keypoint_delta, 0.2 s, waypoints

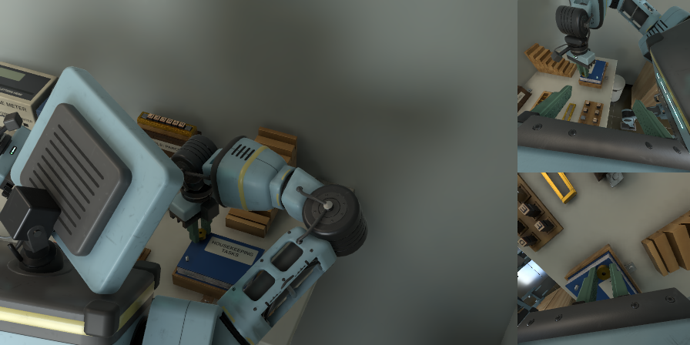R -117 1221 1030, -1 100 0, 69 1 72, 22. L -361 1040 989, 82 54 -18, -31 14 -94, 110. Base. Camera 1295, 0 71 70, 100 0 0

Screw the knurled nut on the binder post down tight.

R500500500501500518505499478 L501500499 B500500500
